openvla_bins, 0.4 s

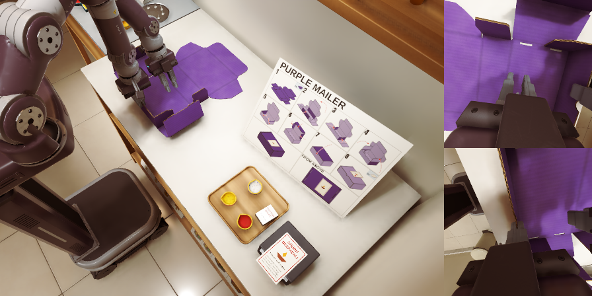R -283 -160 1071, 1 50 87, 79 -54 30, 2. L -185 -225 1117, 23 69 69, -79 55 -29, 21. Base. Camera 917, -1 -49 -87

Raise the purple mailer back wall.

128 128 129 128 128 128 0 99 67 128 162 115 132 164 128 128 128
